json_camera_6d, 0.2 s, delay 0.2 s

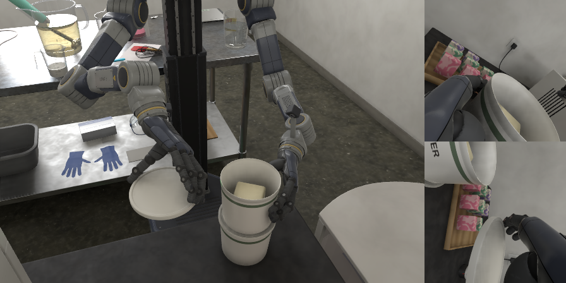R -92 94 669, -25 96 -10, 92 21 -33, 96, tips 15 -26 115, 21 121 115, 4 118 117, -13 115 117, -28 111 98. L 96 111 776, -88 43 -22, -44 -55 71, 96, tips 15 34 108, 21 -113 120, 4 -113 121, -12 -113 118, -28 -110 99. Camera 750, 0 -79 -61
{"right": {"position": [-0.092, 0.094, 0.669], "rotation": [0.297, 0.171, 0.939, 0.921, 0.207, -0.329], "gripper": 0.096, "thumb": [0.015, -0.026, 0.115], "index": [0.021, 0.121, 0.115], "middle": [0.004, 0.118, 0.117], "ring": [-0.013, 0.115, 0.117], "little": [-0.028, 0.111, 0.098]}, "left": {"position": [0.096, 0.111, 0.776], "rotation": [-0.189, -0.718, -0.669, -0.443, -0.546, 0.711], "gripper": 0.096, "thumb": [0.015, 0.034, 0.108], "index": [0.021, -0.113, 0.120], "middle": [0.004, -0.113, 0.121], "ring": [-0.012, -0.113, 0.118], "little": [-0.028, -0.110, 0.099]}}

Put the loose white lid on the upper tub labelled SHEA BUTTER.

{"right": {"position": [-0.032, 0.071, 0.681], "rotation": [0.265, 0.161, 0.951, 0.940, 0.179, -0.292], "gripper": 0.096, "thumb": [0.015, -0.025, 0.115], "index": [0.020, 0.112, 0.119], "middle": [0.004, 0.118, 0.117], "ring": [-0.013, 0.115, 0.117], "little": [-0.028, 0.111, 0.098]}, "left": {"position": [0.096, 0.110, 0.776], "rotation": [-0.189, -0.719, -0.669, -0.441, -0.547, 0.711], "gripper": 0.096, "thumb": [0.015, 0.022, 0.116], "index": [0.021, -0.105, 0.122], "middle": [0.004, -0.111, 0.121], "ring": [-0.012, -0.110, 0.120], "little": [-0.028, -0.107, 0.100]}}
